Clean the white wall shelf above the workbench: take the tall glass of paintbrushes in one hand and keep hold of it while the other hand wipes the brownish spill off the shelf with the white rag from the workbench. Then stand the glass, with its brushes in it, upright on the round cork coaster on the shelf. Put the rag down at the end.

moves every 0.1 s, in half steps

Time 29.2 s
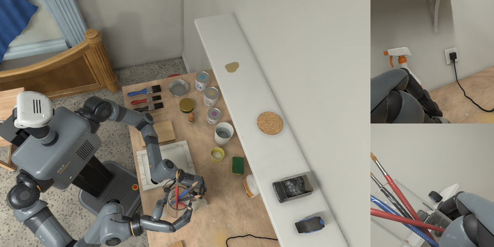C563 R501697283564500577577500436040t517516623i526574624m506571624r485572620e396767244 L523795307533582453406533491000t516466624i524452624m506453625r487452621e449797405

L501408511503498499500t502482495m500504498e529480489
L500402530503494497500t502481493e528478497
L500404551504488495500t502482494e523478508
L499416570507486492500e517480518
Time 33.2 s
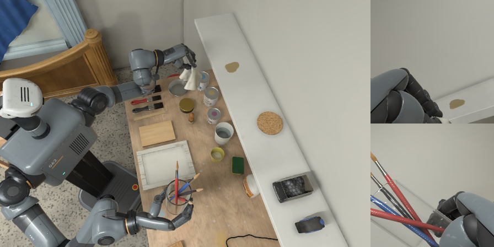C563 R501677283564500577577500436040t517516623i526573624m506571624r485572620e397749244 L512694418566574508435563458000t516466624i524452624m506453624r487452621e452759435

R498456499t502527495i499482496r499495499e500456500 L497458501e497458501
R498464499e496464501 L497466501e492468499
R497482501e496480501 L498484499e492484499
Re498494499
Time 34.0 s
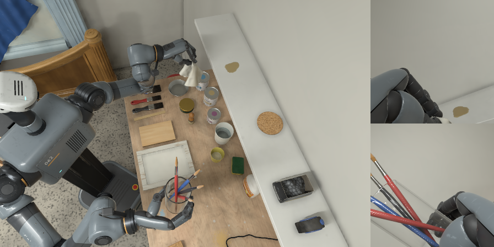C563 R501671283564500577577500436040t517516623i526573624m506571624r485572620e396742244 L512688418566574508435563458000t516466624i524452624m506453624r487452621e451752435

hold
L519506506
L546516514
L571526522
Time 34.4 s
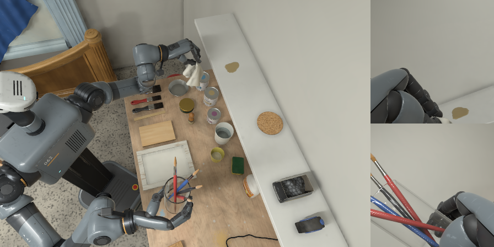C563 R501671283564500577577500436040t517516623i526573624m506571624r485572620e396741244 L518690420566574508435563457000t516466624i524452624m506453624r487452621e450753434

L586534527t502481494i499509496m500504498
L592536527t503478492i499511495m500505497
L592536527t503475490i499513494m500506497
Rt503527495i499483496r499495499 L583540524t504473489i499515493
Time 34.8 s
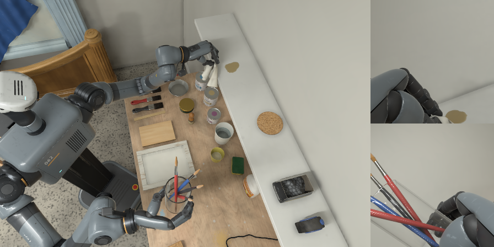C563 R501671283564500577577500436040t517516623i526573624m506571624r485572620e396741244 L535697425566575508434562457000t516465624i524451625m506453624r487452621e449755433

R498498499i499483496r499495499 L577544522t504471488i499517492m500507496e494506498
Ri499483496r499495499 L573540521t504468486i498519491m500508496
Ri499483496r499495499 L571532522
Ri499483496r499495499 L571518520
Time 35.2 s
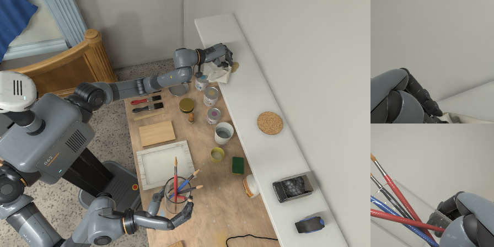C563 R501671283564500577577500436040t517516623i526573624m506571624r485572620e396741244 L552705429566574508435563457000t516464624i524450625m506453624r487452621e450755432

Ri499483496r499495499 L573512516
Ri499483496m500491497r499495499 L576512501
Ri499483496r499495499 L570512480
Ri499483496r499495499 L550512454
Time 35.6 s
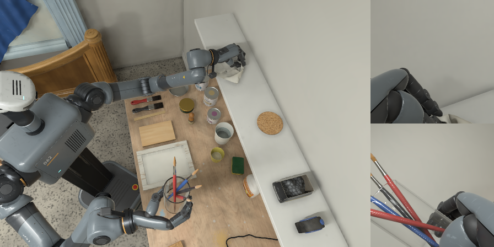C563 R501671283564500577577500436040t517516623i526573624m506571624r485572620e396741244 L566705428567574508435563457000t516463624i524450625m506453625r487452621e457750429

Ri499483496r499495499 L528512438m500509495
Ri499483496r499495499 L509510461t505470486
Ri499483496r499495499 L497510497
R502498501i499483496r499495499 L487510538e480506523
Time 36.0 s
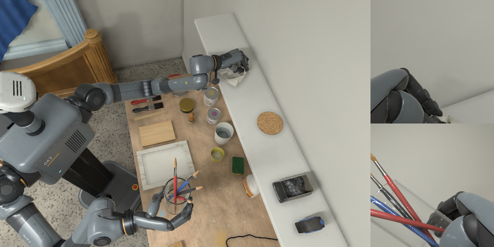C563 R501671282564500577577500436040t517516623i526573624m506571624r485572620e396741244 L568705423567574508435563458000t516463624i524450625m506453625r487452621e459750426

Ri499483496r499495499 L481510568
Ri499483496r499495499 L478510583
R501498511i499483496r499495499 L478510588
R502498507i499483496r499495499 L479510586
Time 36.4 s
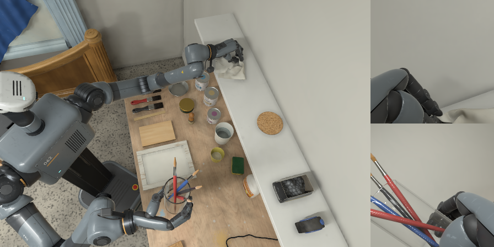C563 R501671283564500577577500436040t517516623i526573624m506571624r485572620e396741244 L563705438567574508435563457000t516463624i524450625m506453625r487452621e454751432

Ri499483496r499495499 L479510580
Ri500483496r499495499 L483510556
Ri500483496r499495499 L490510528
Rt504527495i500483496r499495499 L501510485
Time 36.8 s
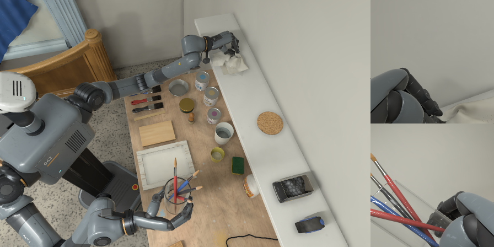C563 R501671282564500577577500436040t517516623i526573624m506571624r485572620e396741244 L560705447567574508435563457000t516463624i524450625m506453625r487452621e451752435

Ri500483496r499495499 L509510448
Ri500483496r499495499 L515510425
R503500499t503527495i500483496r499495499 L518510417
R504502495i500483496r499495499 L520510412e517498481
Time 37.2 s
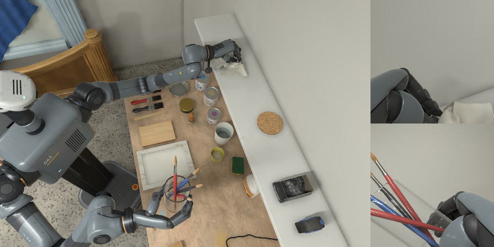C563 R501671284564500577577500436040t517516623i526573624m506571624r485572620e396741244 L561705436567574508436563457000t516463624i524450625m506453625r487452621e454752432

Ri500483496r499495499 L521510414
R503500499i500483496r499495499 L517510419
Ri500483496r499495499 L512510434
Ri500483496r499495499 L500510487
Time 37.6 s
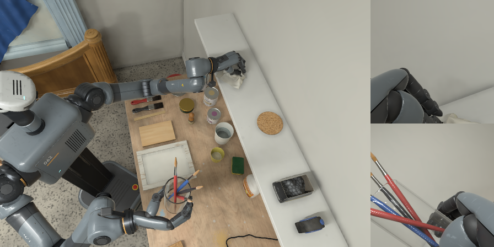C563 R501671283564500577577500436040t517516623i526573624m506571624r485572620e396741244 L564705419567574508435563458000t516463624i524450625m506453625r487452621e458751427

Ri500483496r499495499 L488510540
Ri500483496r499495499 L480510576
Rt502527495i500483496r499495499 L479510586
Ri500483496r499495499 L478510590
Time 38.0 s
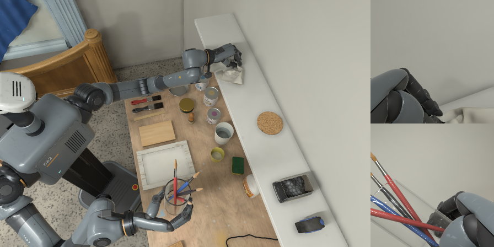C563 R501671282564500577577500436040t517516623i526573624m506571624r485572620e396741244 L561705432567574508435563458000t516463624i524450625m506453625r487452621e454752431

R501498509i500483496r499495499 L478510588
Ri500483496r499495499 L480510582
Rt503527495i500483496r499495499 L483510581e474500527
Ri500483496r499495499 L487508582
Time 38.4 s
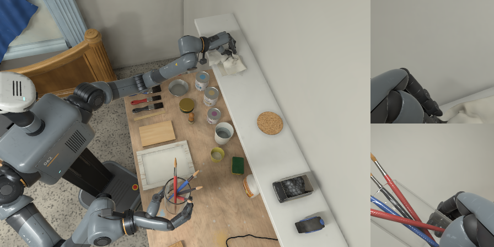C563 R501671282564500577577500436040t517516623i526573624m506571624r485572620e396741244 L556705448567574508435563458000t516463624i524450625m506453625r487452621e449753436

Ri500483496r499495499 L491506588
Ri500483496r499495499 L497500590
Ri500483496r499495499 L501496589
Ri500483496r499495499 L504492575
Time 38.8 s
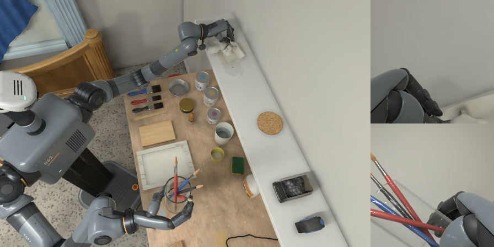C563 R501671283564500577577500436040t517516623i526573624m506571624r485572620e396741244 L556704467566574508435563457000t516463624i524450625m506453625r487452621e447750440

Ri500483496r499495499 L501490558
Ri500483496r499495499 L498490531
R498498499i500483496r499495499 Lt504476490i499515493m500507496
R498498499i500483496r499495499 L499498497t503484494i499511495m500505497
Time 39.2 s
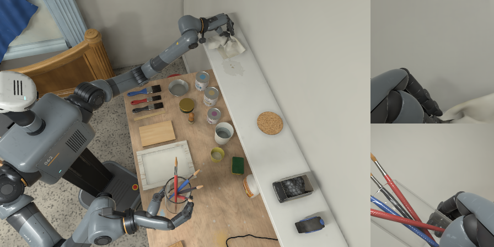C563 R501671283564500577577500436040t517516623i526573624m506571624r485572620e396741244 L557703472566574508435563457000t516463624i524450625m506453625r487452621e447747442

Ri500483496r499495499 Lt503485495i499510496m500504498
Ri500483496r499495499 L499500502
Ri500483496r499495499
Ri500483496r499495499
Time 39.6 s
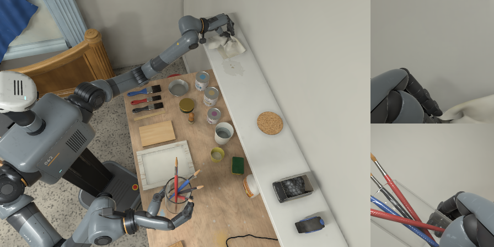C563 R501671283564500577577500436040t517516623i526573624m506571624r485572620e396741244 L557703472566574508435563457000t516464624i524450625m506453625r487452621e447747441

Ri500483496r499495499 L497498497
Ri500483496r499495499 L498502480
Ri500483496r499495499 L501506460
Ri500483496r499495499 L501510441
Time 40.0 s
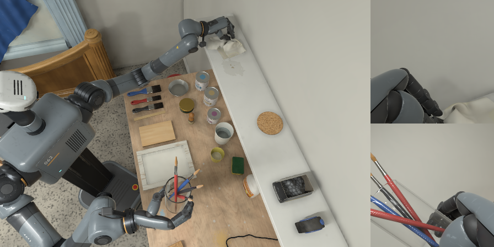C563 R501671283564500577577500436040t517516623i526573624m506571624r485572620e396741244 L557704467567574508435563457000t516464624i524450625m506453625r487452621e448748440

Ri500483496r499495499 L499510428
Ri500483496r499495499 L503508423
Ri500483496r499495499 L507510424t503482493i499512495m500505497e505512487
Ri500483496r499495499 L512510428t503479492i499514494m500506497
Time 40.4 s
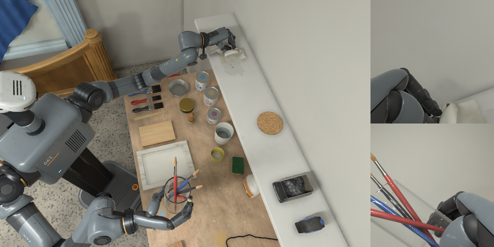C563 R501671283564500577577500436040t517516623i526573624m506571624r485572620e396741244 L557705451567574509436564457000t516463624i524450625m506452625r487452621e448752437

Ri500483496r499495499 L515512431t504476490i499516493m500507496
Ri500483496r499495499 L519510432t504474489i499517492m500508496
Ri500483496r499495499 L521510433t505471487i498519491m500509495
Ri500483496r499495499 L523510432t505470486i498520491
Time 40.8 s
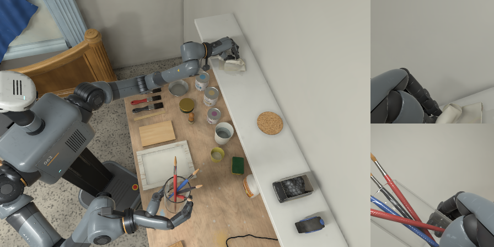C563 R501671283564500577577500436040t517516623i526573624m506571624r485572620e396741244 L560705437567574508436563457000t516463624i524450625m506452625r487452621e452752433

Ri500483496r499495499 L521510431
Ri500483496r499495499 L521510433
Ri500483496r499495499 L521510433
Ri500483496r499495499 L519510439e516494484
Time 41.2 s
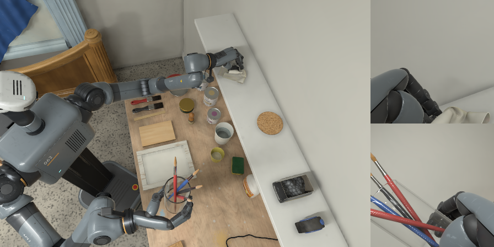C563 R501671283564500577577500436040t517516623i526573624m506571624r485572620e396741244 L563705423567574508435563457000t515463624i524451625m506452625r487452621e456752429

Ri500483496r499495499 L515510450
Ri500483496r499495499 L503510492
Ri500483496r499495499 L491510537
Ri500483496r499495499 L484510564
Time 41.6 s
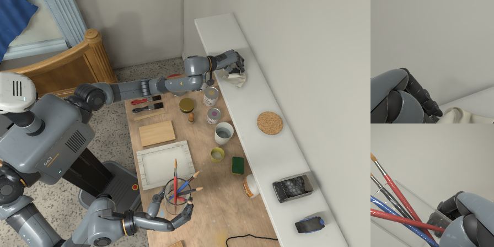C563 R501671282564500577577500436040t517516623i526573624m506571624r485572620e396741244 L563705421567574508435563458000t516463624i524451625m506452625r487452621e456751428

Ri500483496r499495499 L481510574
Rt504527495i500483496r499495499 L480510578
Ri500483496r499495499 L482510578
Ri500483496r499495499 L483510574
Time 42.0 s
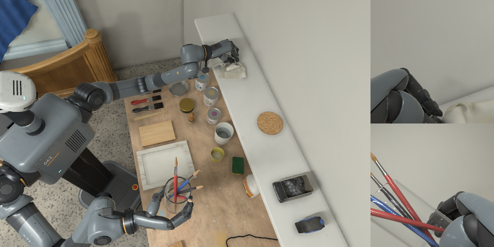C563 R501671283564500577577500436040t517516623i526573624m506571624r485572620e396741244 L558705437567574508435563457000t516463624i524451625m506452625r487452621e452753433

Rt503527495i500483496r499495499 L482510572
Ri500483496r499495499 L482510572
R499498502i500483496r499495499 L486510571
Ri500483496r499495499 L493506576
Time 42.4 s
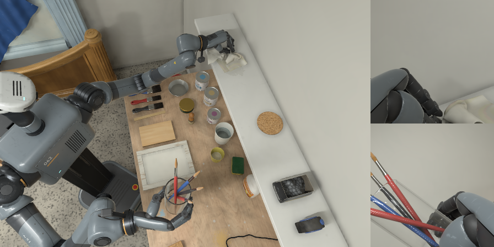C563 R501671282564500577577500436040t518516623i526573624m506571624r485572620e396741244 L555705451567574508435563458000t516463624i524451625m506452625r487452621e448753436

Ri500483496r499495499 L499502582
Rt502527495i500483496r499495499 L506498582e494478523
Ri500483496r499495499 L507494578
Ri500483496r499495499 L504492567t505473488i499517492m500508496
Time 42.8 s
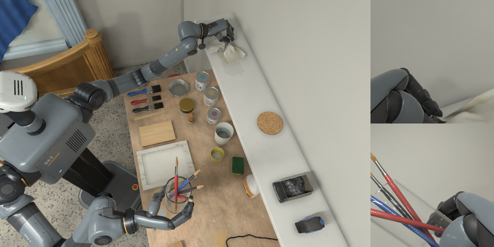C563 R501671283564500577577500436040t517516623i526573624m506571624r485572620e396742244 L556704465566574508435563457000t515463624i524451625m506452625r487452621e447749441

Ri500483496r499495499 L501490551t505470486i498519491m500509495
R498498499t503527495i500483496r499495499 L498492529
Ri500483496r499495499 L499496510t504476490i499516493m500507496
Ri500483496r499495499 Lt503483494i499512495m500505497
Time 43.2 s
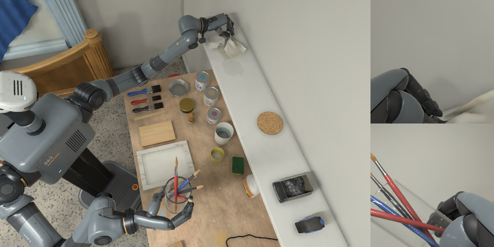C563 R501671283564500577577500436040t517516623i526573624m506571624r485572620e396741244 L557703472566574508435563457000t515463624i524450625m506452625r487452621e447747442

Ri500483496r499495499 Lt503486495i499510496m500504498
Ri500483496r498495499
R497498501i500483496r498495499
Ri500483496r498495499
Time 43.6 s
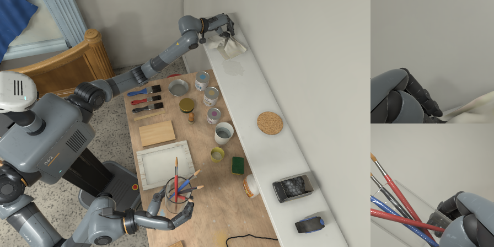C563 R501671283564500577577500436040t517516623i526573624m506571624r485572620e396741244 L557703472567574508435563457000t516464624i524450625m506452624r487452621e447747442

Ri500483496r498495499 L497500501
Ri500483496r498495499
Ri500483496r498495499
Ri500483496r498495499
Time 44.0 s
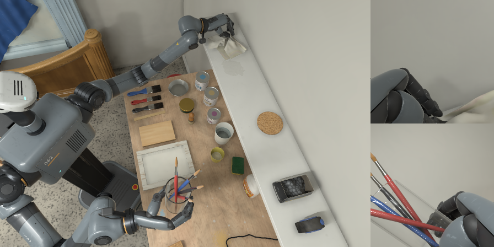C563 R501671283564500577577500436040t517516623i526573624m506571624r485572620e396741244 L557703472567574508435563457000t516464624i524450625m506452624r487452621e447747442

Ri500483496r498495499
Ri500483496r498495499
R497500501i500483496r498495499 L498496499t502489497i500506498m500500499r500496501
R500504506i500483496r498495499 L498490499t501511503i502483504m500478505r498481505
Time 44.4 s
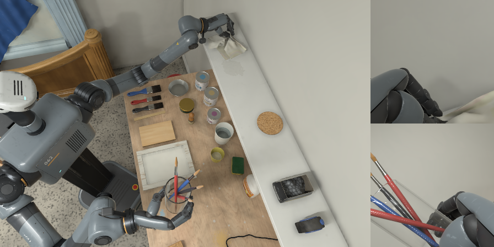C563 R501671283564500577577500436040t517516623i526573624m506571624r485572620e396742244 L557703472567574508435563457000t516464624i524450625m506451625r487450622e447747442

R503508510i500483496r498495499 L498484499t501535502i504459503m500456504r496452503
R504510512i500483496r498495499 L499482502t502545499i505446499m500448500r495449499
R504512514500498500500i500483496r498495499 L498476499t501538495m500464496r497465496
R504514518500496500500i500483496r498495499 L493464496t500529493i502480495
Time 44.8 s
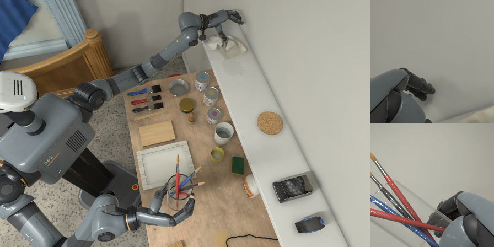C563 R502674285563500577577500437040t517516623i526573624m506571624r485572620e396743246 L556699472567574508435563457081t518499625i528401626m506400627r483400624e448744442

R506516521i500483496r498495499 L489444488t499522493m500492497r499493497
R507518522500496500500i500483496r498495499 L483422475497502501500t499509498m500496499
R507520523500496500500i500483496r498495499 L475424456490508503500t500499501r500497499
R506524525500496500500i500483496r498495499 L466448433480514504500t500495502
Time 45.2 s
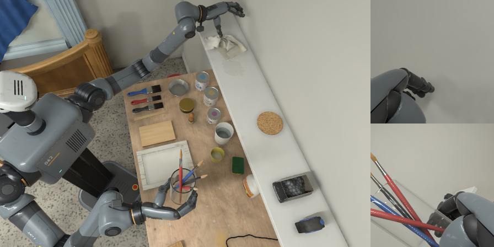C563 R504678290561500579579500439040t517516623i526573624m506571624r485572620e397746248 L553685467566575504433561457096t517516621i529398625m506393625r482393621e452736443

R506524525500496500500i500483496r498495499 L461474417473520505500e508496494
R510524527500496500500i500483496r498495499 L462488413470522507500e507504492
R511526529497496501500i500483496r498495499 L464496414470522507500
R509526530497496501500i500483496r498495499 L466500414468522506500
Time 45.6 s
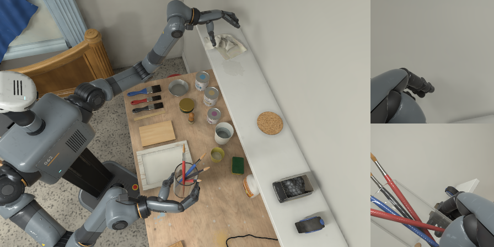C563 R506684296559500581581500441040t517516623i526573624m506571624r485572620e398748251 L545682448561576479425549456096t517513622i529398625m506393625r482393621e454737441

R509524529500494500500i500483496r498495499 L467500412468524506500
R509524529i500483496r498495499 L466500414470524507500
R507526528500496500500i500483496r498495499 L468500413470524509500
R508526526500496500500i500483496r498495499 L470502414470524509500
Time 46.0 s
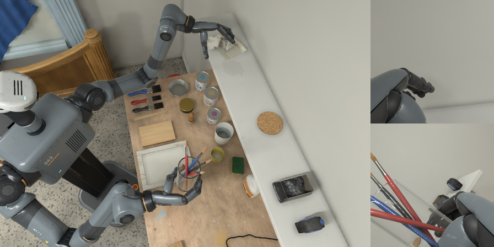C563 R509690303556500583583500444040t517516623i526573624m506571624r485572620e398751254 L537682426550570450414534462096t517513622i529398625m506393625r482393621e457741436

R509524529500496500500i500483496r498495499e501506509 L471504412468524508500
R509522529500496500500i500483496r498495499 L474506415468522506500e510526470
R509524529500494500500i500483496r498495499 L475508413470522507500
R509526529i500483496r498495499 L477508414470524507500
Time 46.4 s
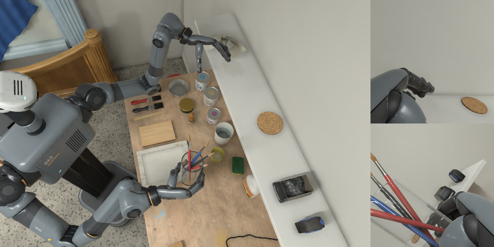C563 R511696309553500585585500447040t517516623i526573624m506571624r485572620e399753256 L530683407537559428407522470096t517513622i529398625m506393625r482393621e460746429

R508526526500496500500i500483496r498495499 L479510414470524507500
R508524526500496500500i500483496r498495499 L480512415470522507500
R509524529499496502500i500483496r498495499 L482512416470522507500
R509524529497496501500i500483496r498495499 L485514414468524506500
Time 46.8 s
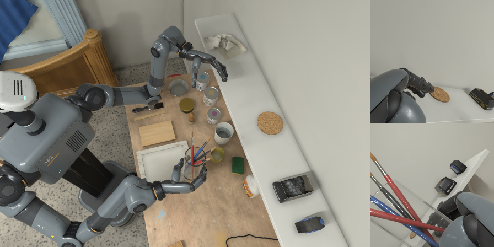C563 R513702315550500586586500450040t517516623i526573624m506571624r485572620e400755260 L526685388521543412402511483096t517513622i529398625m506393625r482393621e461753419

R508522526498496499500i500483496r498495499 L487516415468524506500
R507522523500496500500i500483496r498495499 L488516418470522507500
R506520521500496500500i500483496r498495499 L488516418470522507500
R504516518i500483496r498495499 L487516415470522507500
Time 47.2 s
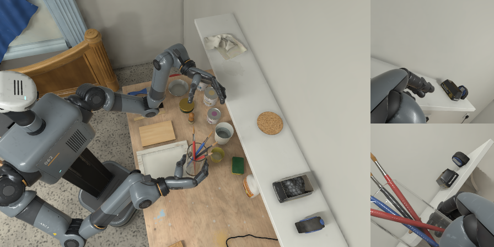C563 R515706320548500588588500452040t517516623i526573624m506571624r485572620e400757263 L523688370503522402400504498096t517513622i529397625m506393625r482393621e460761407

R505514516500498500500i500483496r498495499 L487516415470522507500
R504510514500498500500i500483496r498495499e503496497 L489516422473520505500
R502510511500498500500i500483496r498495499e502490488 L490514435477516505500
R503508510500498500500i500483496r498495499e501490490 L492510451484512503500
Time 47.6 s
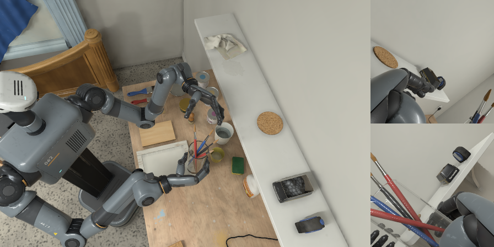C563 R516709323547500589589500453040t517516623i526573624m506571624r485572620e401757263 L520691354489504401401500511096t517513622i529397625m506393625r482393621e455768395

R501504509i500483496r498495499e502492494 L494506468490508503500
Ri500483496r498495499 L496504488
Ri500483496r498495499
Ri500483496r498495499
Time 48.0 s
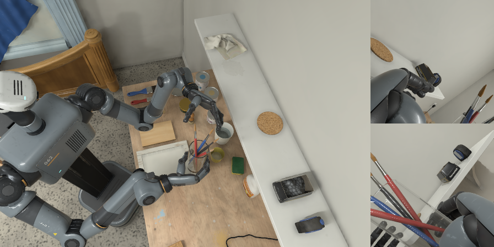C563 R517710324546500589589500454040t517516623i526573624m506571624r485572620e401756262 L519691351486500401401500514096t517513622i529397625m506393625r482393621e454770392

Ri500483496r498495499
Ri500483496r498495499
Ri500483496r498495499
R497500497i500483496r498495499 L501498498
